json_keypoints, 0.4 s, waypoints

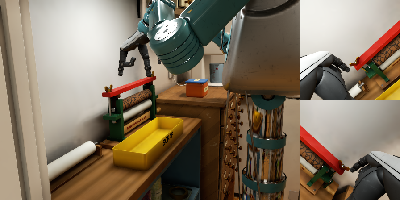R 430 -235 282, 0 0 -100, 100 -1 0, 60, tips 15 -5 124, 16 97 125, 6 44 74. L 407 174 287, 0 0 -100, -100 0 0, 61, tips 15 5 125, 16 -98 126, 6 -44 74. Base. Camera -28 1030 412, 40 -89 -22, -92 -40 -3
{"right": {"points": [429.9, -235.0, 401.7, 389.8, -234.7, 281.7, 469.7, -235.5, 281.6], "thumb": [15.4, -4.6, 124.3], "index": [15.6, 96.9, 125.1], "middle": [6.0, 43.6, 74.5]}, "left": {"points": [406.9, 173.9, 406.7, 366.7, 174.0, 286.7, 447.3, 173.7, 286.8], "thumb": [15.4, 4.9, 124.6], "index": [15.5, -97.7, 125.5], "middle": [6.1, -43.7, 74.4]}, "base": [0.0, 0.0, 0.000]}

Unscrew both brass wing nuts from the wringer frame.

{"right": {"points": [488.8, -236.7, 397.3, 463.3, -236.8, 277.3, 514.3, -236.8, 277.3], "thumb": [15.4, 15.8, 124.4], "index": [15.6, 75.7, 125.2], "middle": [5.8, 43.0, 74.9]}, "left": {"points": [481.8, 174.7, 400.1, 455.9, 174.7, 280.0, 508.7, 174.0, 280.2], "thumb": [15.4, -14.5, 124.6], "index": [15.6, -77.3, 125.4], "middle": [6.0, -43.4, 74.4]}, "base": [-0.5, 0.1, 0.000]}
